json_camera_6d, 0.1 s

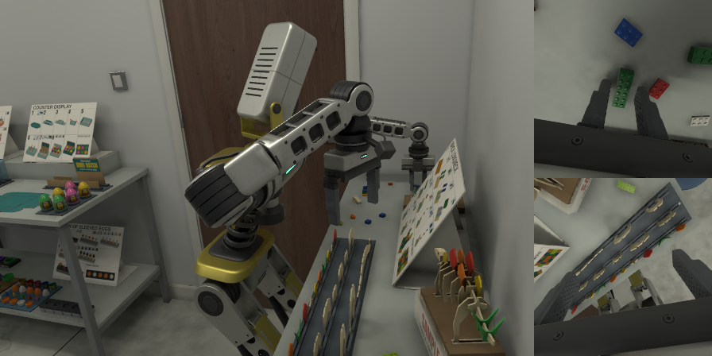R 168 56 829, 10 94 34, -73 30 -61, 110. L 554 34 1587, 10 94 34, 92 5 -39, 29. Base. Camera 651, -10 -93 -34
{"right": {"position": [0.168, 0.056, 0.829], "rotation": [0.674, 0.189, -0.714, -0.732, 0.299, -0.612], "gripper": 0.110}, "left": {"position": [0.554, 0.034, 1.587], "rotation": [0.377, -0.351, 0.857, 0.921, 0.047, -0.387], "gripper": 0.029}, "base": [0.000, 0.000, 0.000]}

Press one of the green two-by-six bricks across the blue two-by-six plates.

{"right": {"position": [0.168, 0.056, 0.829], "rotation": [0.674, 0.188, -0.714, -0.732, 0.299, -0.612], "gripper": 0.110}, "left": {"position": [0.555, 0.039, 1.589], "rotation": [0.378, -0.352, 0.857, 0.921, 0.046, -0.387], "gripper": 0.029}, "base": [0.000, 0.000, 0.000]}
